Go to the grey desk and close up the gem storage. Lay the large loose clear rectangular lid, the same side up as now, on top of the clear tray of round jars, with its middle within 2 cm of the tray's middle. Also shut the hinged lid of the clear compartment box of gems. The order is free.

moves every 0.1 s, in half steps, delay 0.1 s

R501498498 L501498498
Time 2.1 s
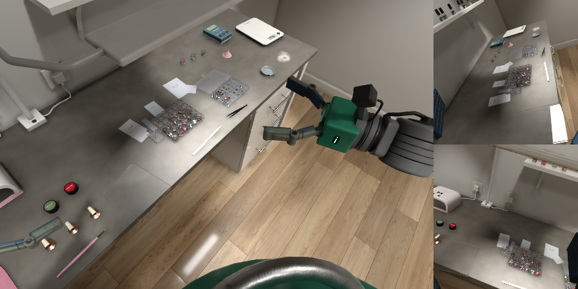C554 R531582326410507543543499590116e661595285 L429604289545507589587519455116e365580169

R501500498 L500500497
R501510498e499510502 L500510497e499514502
R500522497e499524502 L500522497e499526502
R500534497e499534502 L501534498e500536503
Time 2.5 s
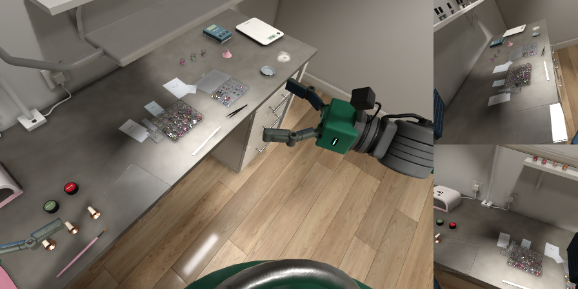C554 R531584326410507543543499590116e661596285 L429606289545507589587519455116e365581169

R501542498e500542500 L501542498e500544503
R502550497e500548500 L501552498e498552503
R500550497e500548500 L501550496e498552503
R500542497e499542502 L500542497e499546502
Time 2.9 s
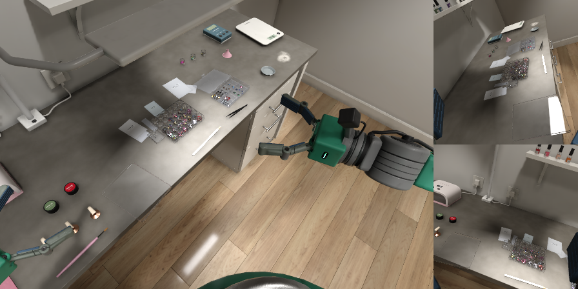C554 R531595326410507543543499590116e661605285 L429616290545507589587519455116e364590169

R500538497e499540502 L500538497e499542502
R502534497e500538500 L501536498e500538503
R501538498e500538500 L501536498e500540503
R501538498e499540502 L501536498e499542502
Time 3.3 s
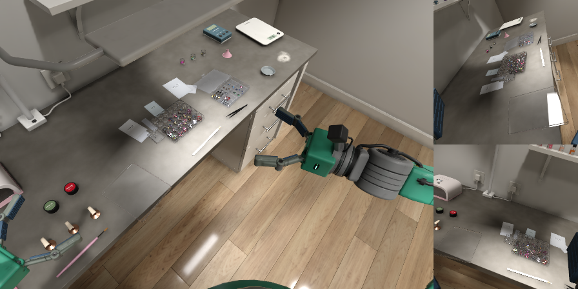C554 R531603326410507543543499590116e661615285 L429625290545507589587519455116e364600169

R500536497e499538502 L500536497e500540500
R500538497e499538502 L501538496e500540500
R501538498e500538500 L502538497e499540502
R501534498e500538500 L501534498e500540503
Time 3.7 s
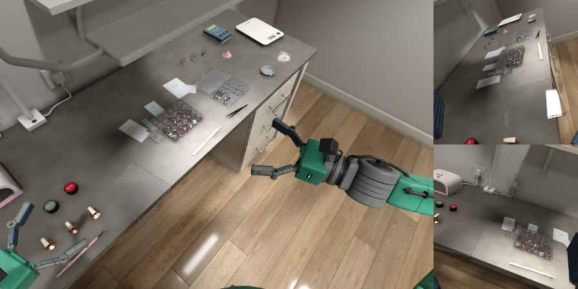C554 R531613326410507543543499590116e661623285 L429634289545507589587519455116e364608169

R501536498e499540502 L501538498e500542503
R500540497e499540502 L500540497e499542502
R501536498e500538500 L500536497e499540502
R501526498e500532500 L501526498e502532501
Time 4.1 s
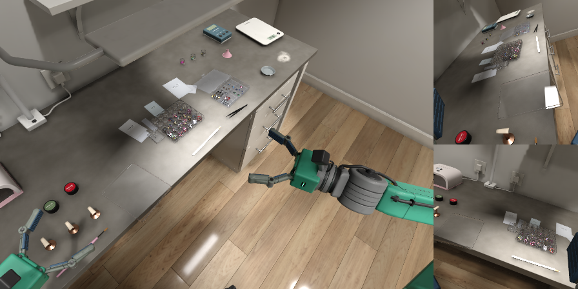C554 R531621326410507543543499590116e661632285 L429643289545507589587519455116e364617169

R501514498e497522500 L501514498e503524500
hold
hold
hold
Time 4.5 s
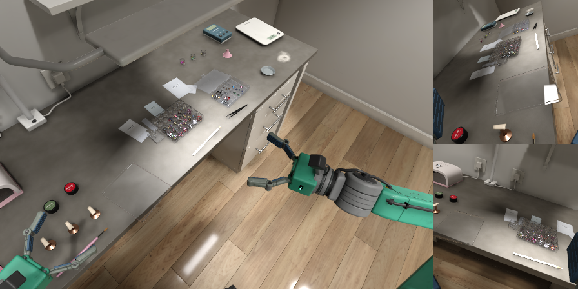C554 R531624326410507543543499590116e661637285 L429646289545507589587519455116e365622169

hold
hold
B500499500
B501496502
B503490505
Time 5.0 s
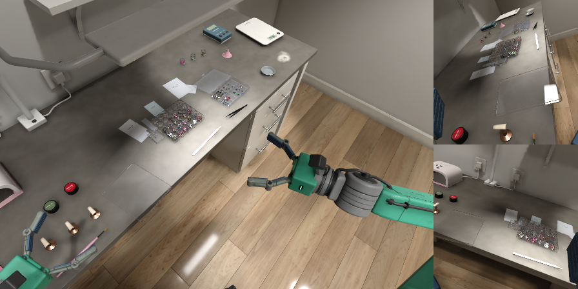C554 R531624326410507543543499590116e661637285 L429646289545507589587519455116e365622169

B505483509
B507476512
R509500501 B509470514
B511465517
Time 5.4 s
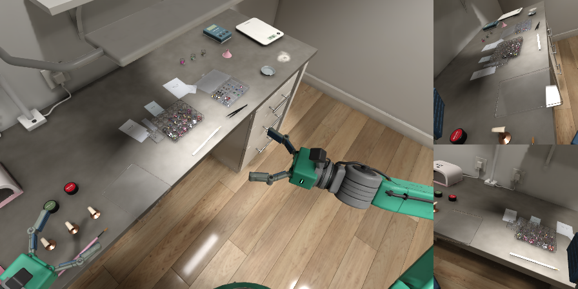C554 R533624331409507541541498591116e664637293 L431646291543507590588518457116e371622170

B512460520
B514455523
B516451525
B517447527
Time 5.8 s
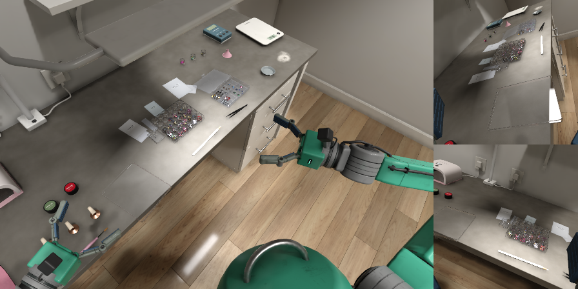C554 R539624343407507535535499594116e672638313 L440646298537507593591519462116e387621174

L503498500 B518442529
B519438531
B520436532
B521434533
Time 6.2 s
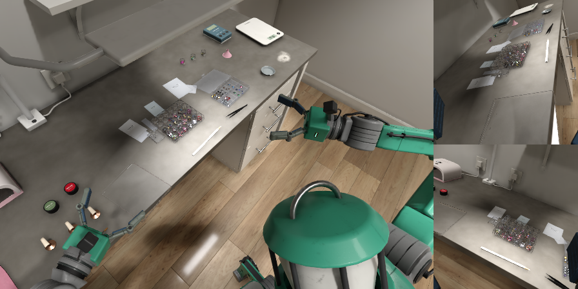C554 R546624362404507527527499596116e681637344 L451646308529507595594519470116e409622179

B522432535
B523431535
B523430535
B523430536
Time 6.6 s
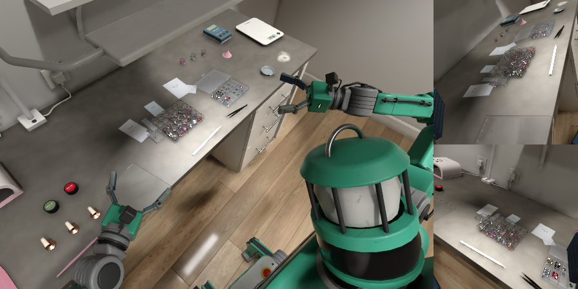C554 R552624385402507517517499599116e688637380 L464646322519507598596519480116e434622189

B522430536
B522431535
B522433533
B521435532
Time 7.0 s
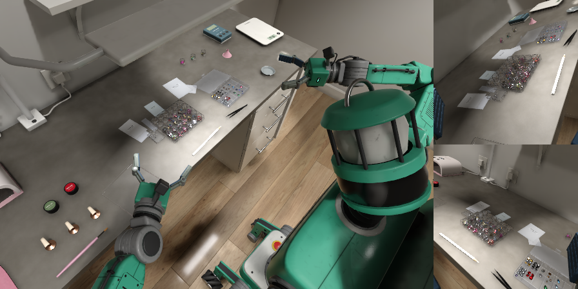C554 R556624409400507506506499600116e692637419 L475646337509507599598519490116e460622201

B520438531
B519441530
B517444528
B516448526
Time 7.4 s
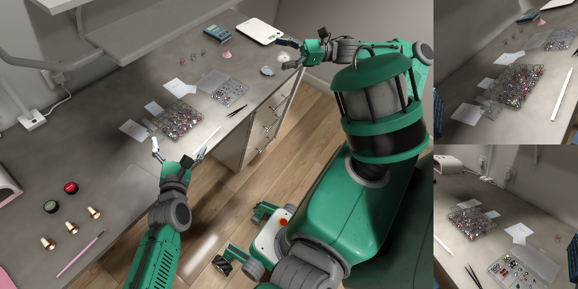C554 R558624431400507497497499600116e692637454 L484646352499507600598519499116e481622215

B515453524
B513458522
B511463519
B510469516
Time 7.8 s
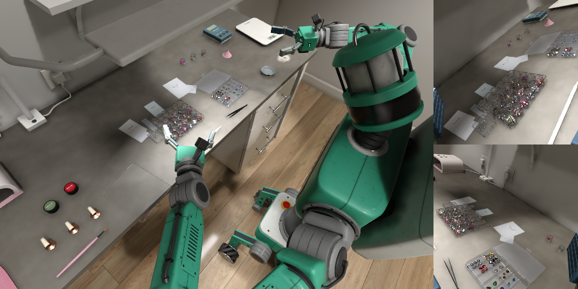C554 R557625448401507489489499599116e689637480 L489646363492507599598519507116e497623227

B508475513
B506480510
B504486506
B502493503
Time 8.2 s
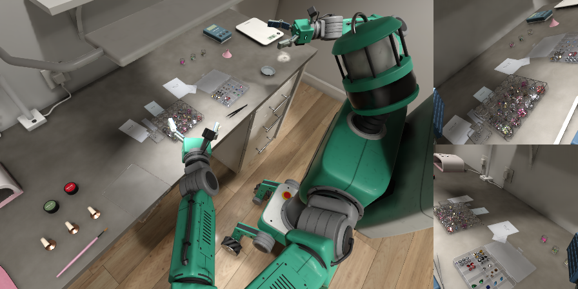C554 R556625457401507486486499599116e686636495 L491646369488507599598519510116e505623233

hold
hold
hold
hold
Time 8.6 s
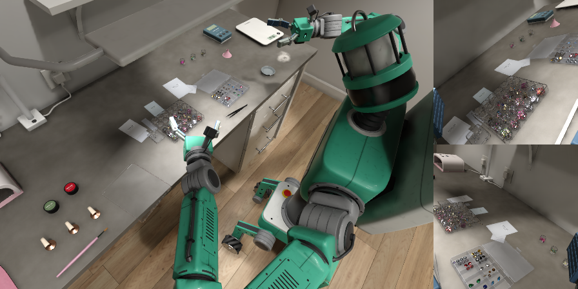C554 R556624458401507485485499599116e686636497 L492646371487507599598519511116e506623234

hold
hold
hold
hold
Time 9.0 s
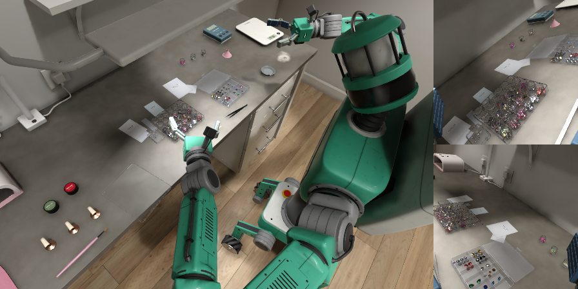C554 R556624459401507485485499599116e687637497 L492646371487507599598519511116e506622235

L484504501495494497492
L465514505491488491471
L449528503486478485500
L439542496481466479460
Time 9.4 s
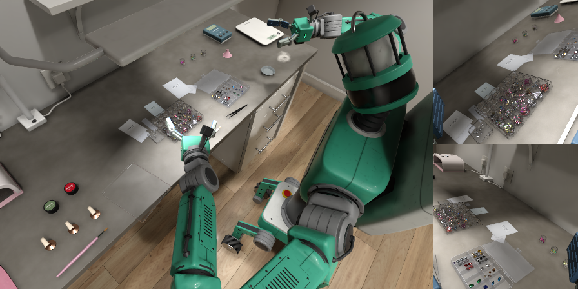C554 R556624458401507485485499599116e687637497 L489647371485510598598517514116e506618237

L438544488477460477463
L444546478477456477464
L450544467479454478500
L451540458479452478476e535404586
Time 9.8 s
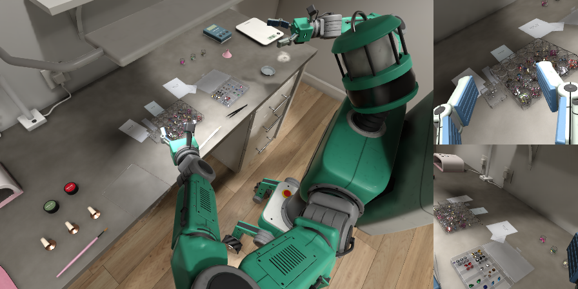C554 R556624459401507485485499599116e687637497 L475658369462529588592504539051e509598250

L455538449481452479500e540414586
L458534438484452481500e541426585
L460532428484450484500e539438581
L465528424483450486500e536448577
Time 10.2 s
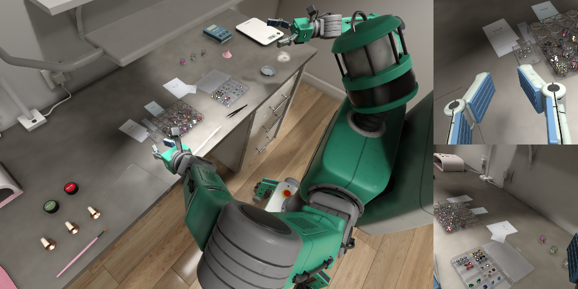C554 R556624459401507485485499599116e686637497 L465667359441547566574498567027e516581266

L482522439488462489500e530464558
L495512458495476494500
L502504477497488498500
hold
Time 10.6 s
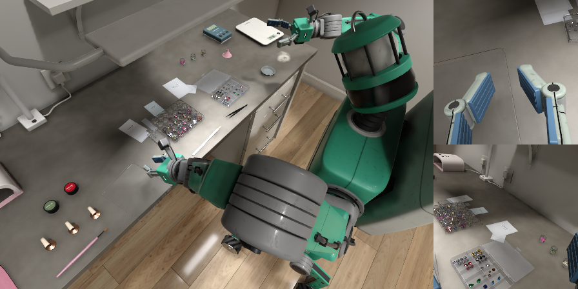C554 R556625459401507485485499599116e687637497 L460671348431556545555499584027e522574276

hold
L500498497
L500500497
L496514502
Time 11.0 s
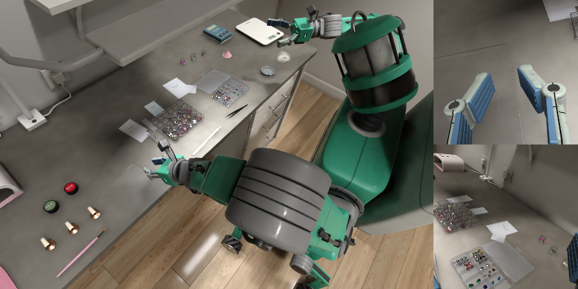C554 R556624459401507485485499599116e687637497 L460672346430557542552500586027e523573278

L493528507
L491542509
L493546507
L495540504
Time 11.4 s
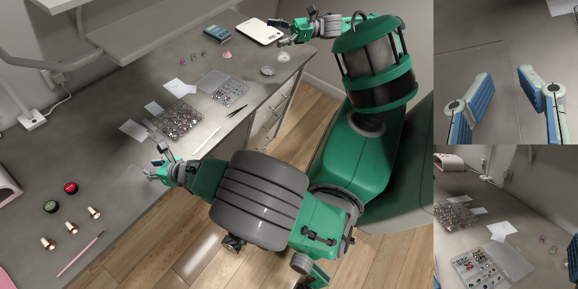C554 R556624459401507485485499599116e687637497 L459677347430557542552500586027e517577279

L500528500
L501512498
hold
hold
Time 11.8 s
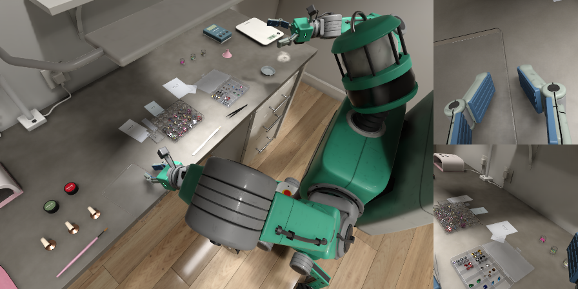C554 R556624459401507485485499599116e687637497 L458684348430557542552500586027e510582280

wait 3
L501494498
hold
L502496497
hold
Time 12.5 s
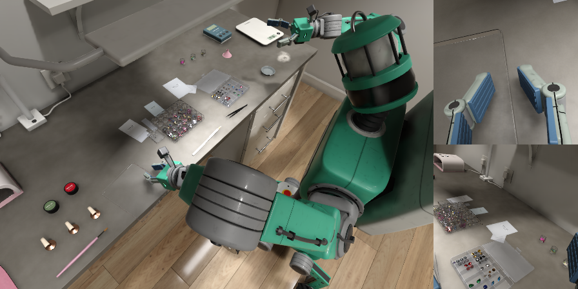C554 R556624459401507485485499599116e687637497 L458684348430557542552500586027e511582280

hold
hold
L501502498
L501508498e491504509
L500510497
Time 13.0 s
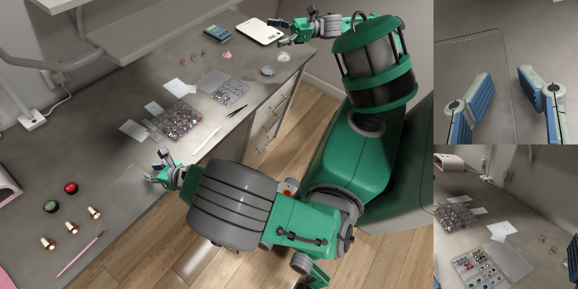C554 R556624459401507485485499599116e687637497 L458684348430557542552500586027e510582280

L500508497
L501506498
L501508498
L501508498
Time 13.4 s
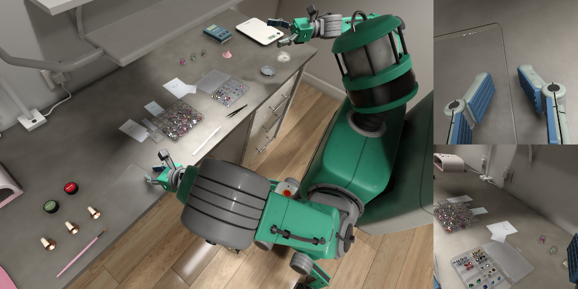C554 R556624459401507485485499599116e687637497 L458686348430557542552500586027e509584281

L500510497500500497500
L500498497500500497500
hold
L501498498
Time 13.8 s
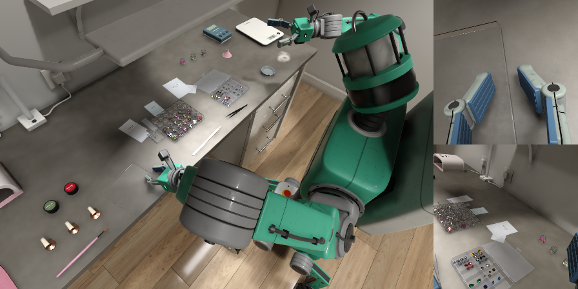C554 R556624459401507485485499599116e687637497 L458687348430558542552500586027e508584281

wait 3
L501496498
L501496498500500500473
hold
L500496497
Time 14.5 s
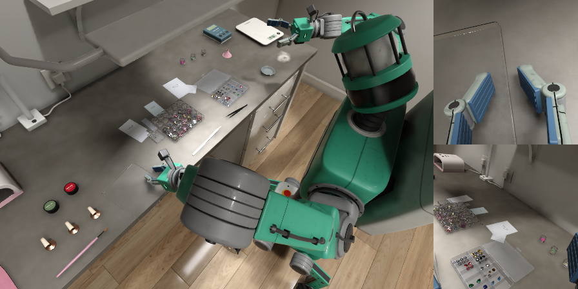C554 R556624459401507485485499599116e687637497 L458687348430558542552500586027e509584281

hold
hold
hold
hold
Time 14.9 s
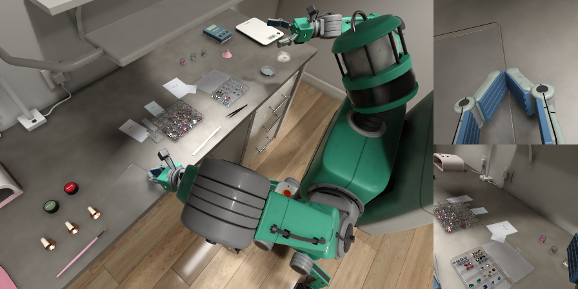C554 R556624459401507485485499599116e687637497 L458686348430558542552500586002e509583281

hold
L501486498
L501470498501502498500
L503440502500506500500
L506418509500512500500
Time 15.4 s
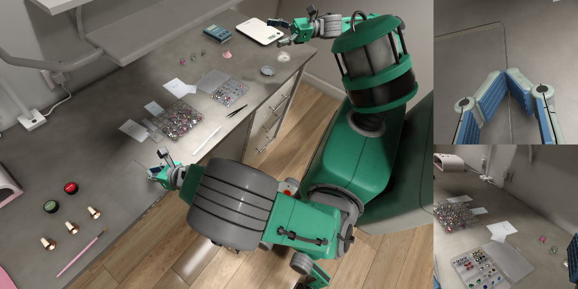C554 R556624459401507485485499599116e687637497 L458682348431558543553500585002e511582280

L516426526500528500500
L523450543500544500500
L526472550502552501500
L529486550502554501500
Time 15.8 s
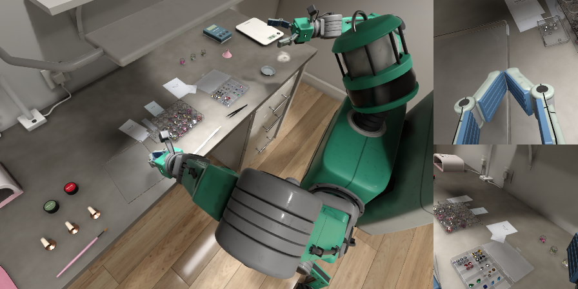C554 R556624459401507485485499599116e687637497 L462669355443558558571500570002e520576272

L529492550503554500500
L529496550501554498500
L529498550500554500500
L530500551502554501500
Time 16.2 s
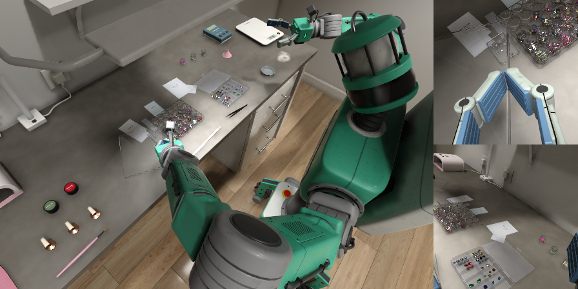C554 R556624459401507485485499599116e687637497 L468668366470558575593500537002e513586262

L530502548503554500500
L528502547503554500500e439582496
L528502547503554500500e440580512
L528504547503554500500e446572525
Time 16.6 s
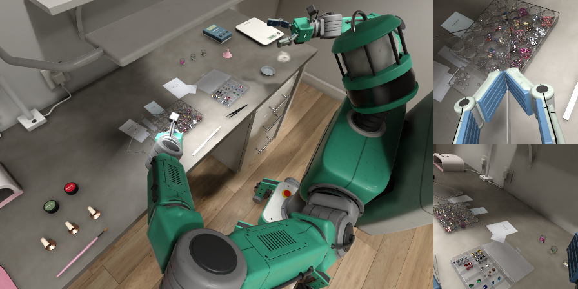C554 R556624459401507485485499599116e687637497 L475669377501558582600500498002e502600260

L530506548503554500500e449562545
L530506548502552501500e455552561
L532506549502552501500
L529508545501550498500
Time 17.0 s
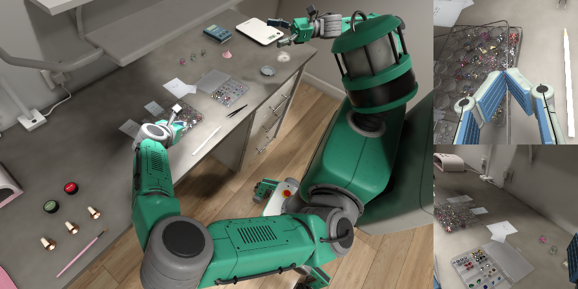C554 R556624458401507485485499599116e687637497 L481670388533558575592500460002e491612269

L521506532501538498500
L513504519502522501500
L507500507502510501500
hold
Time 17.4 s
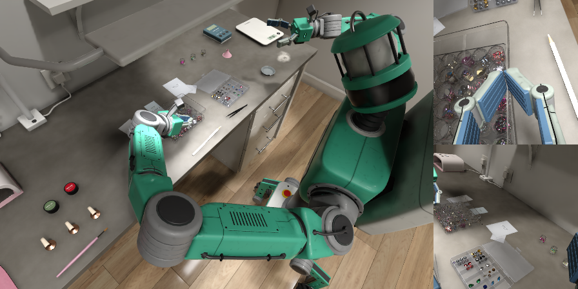C554 R556624459401507485485499599116e687637497 L485672394550557565579500439002e487617282

hold
hold
L501504498500498500500
L502514501
L503520502499498502500
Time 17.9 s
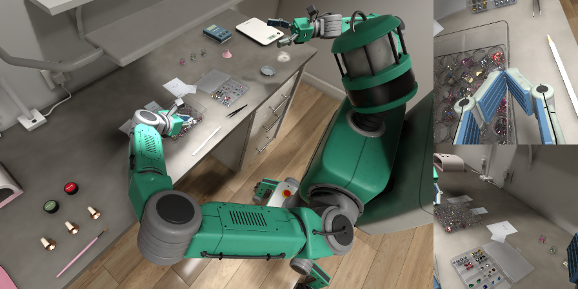C554 R556624459401507485485499599116e687637497 L485672395551557565579500439002e486618283

L502522501
L503522500
L501520498
L500514497
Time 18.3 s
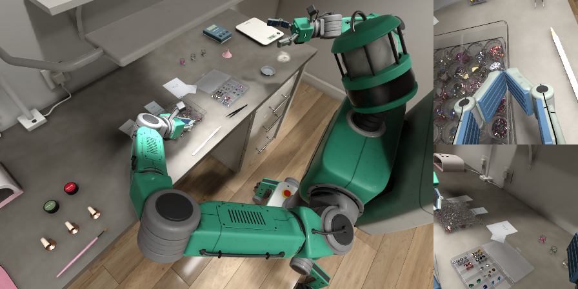C554 R556624459401507485485499599116e687637497 L485678395550558565579500439002e486620284

L500506497500500500520
hold
hold
L501498498
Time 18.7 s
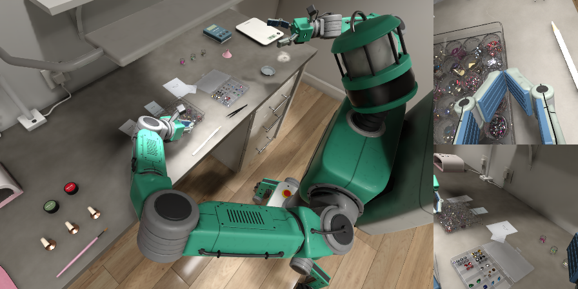C554 R556624459401507485485499599116e687637497 L485680395550558565579500439003e485621285

hold
hold
hold
hold
R483502503499508492494 L501482496
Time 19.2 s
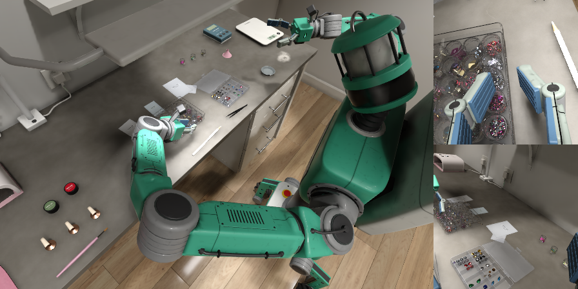C554 R556624459401507485485499599116e687637497 L485680396550558565579500439026e485621285

R463510511495518482480e458438507 L497466493500500500528
R442522513493528471500e427408507 L488448482e506486485
R429534514489538463466e398386499 L481438472500500500540
R427540510489544460500 L470438462502500501540
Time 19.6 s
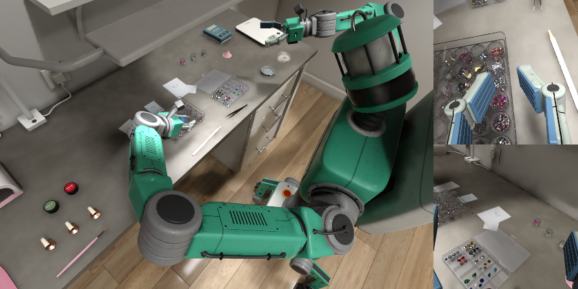C554 R547629462403523499500504600101e678626498 L484672393549558565579500439030e486618283

R430546509492548460479 L465444453503500500540
R433550512493550461500 L461454448501500498540
R432552513492550463484 L461462448500500500540
R432554516493550465500e353436441 L470474459500500500540
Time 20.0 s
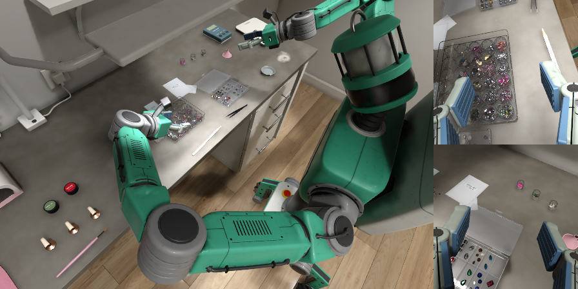C554 R531639465418550529536506593064e651601492 L475661384549557565580500440066e489615275

R435558516494548464484e355462442 L480484473500500500540
R436564514484530457500e375494459 L492490487500502500525
R438566512470512452497e395524480
R439568514463502452500e401548492
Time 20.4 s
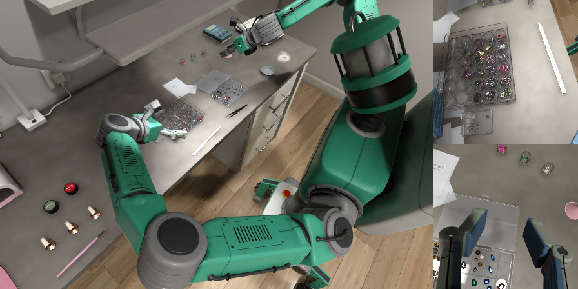C554 R516653468447574541561499579038e622592482 L471659378550557565579500439116e489615272

R440572512463500452500e395566490
R443576511463500452500 L503498502
R447574509463500455500
R462556505471500468500
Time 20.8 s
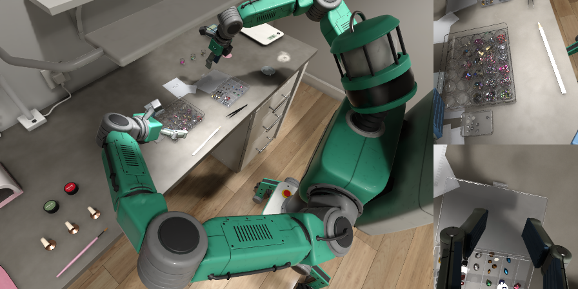C554 R505667470476595520561499579038e600604479 L471659379550557565579500439116e490615272

R478536504482500480500
R492512504493500493500
hold
R503496502502500501500
